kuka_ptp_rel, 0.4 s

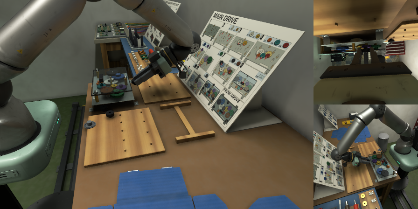R joints 2 47 19 83 3 107 19, 445 109 70, -85 3 -53, -3 -100 -1, 25. Torso joints 396. Base. Camera 363 -534 362, 19 83 -53, 97 -24 -2

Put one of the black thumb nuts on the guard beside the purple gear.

PTP_REL {A1 5.55, A2 -10.07, A3 -2.91, A4 12.86, A5 20.76, A6 -11.30, A7 12.70}
GRIP(20.1)
